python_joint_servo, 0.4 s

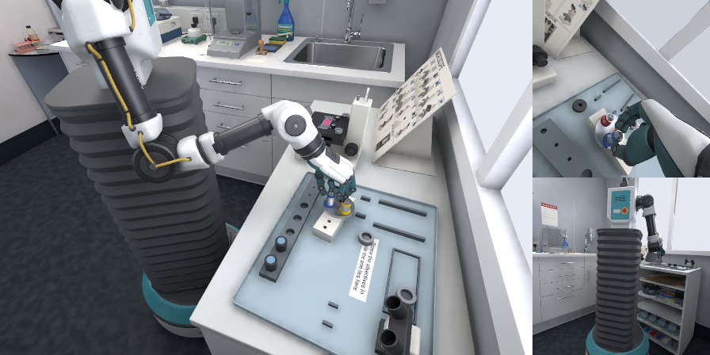R joints 3 13 105 -2 -74 26, 455 -333 907, 0 0 -100, 92 -38 0, 23, tips 15 28 124, 24 66 125, 6 65 125, -10 40 66, -22 39 59. Torso joints 449. Base. Camera 224 -801 1382, 11 76 -65, 99 -16 -3
arm.servo_j([0.052, 0.228, 1.837, -0.041, -1.293, 0.448])
arm.gripper.move(0.023)
arm.move_thumb(0.015, 0.028, 0.124)
arm.move_index(0.024, 0.066, 0.125)
arm.move_middle(0.006, 0.065, 0.125)
arm.move_ring(-0.010, 0.040, 0.066)
arm.move_little(-0.022, 0.039, 0.059)
torso.move(0.449)
base.move(0.000, 0.000, 0.000)

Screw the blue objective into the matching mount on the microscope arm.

arm.servo_j([0.057, 0.196, 1.821, -0.115, -1.305, 0.519])
arm.gripper.move(0.015)
arm.move_thumb(0.015, 0.029, 0.124)
arm.move_index(0.024, 0.059, 0.125)
arm.move_middle(0.006, 0.059, 0.125)
arm.move_little(-0.021, 0.039, 0.059)
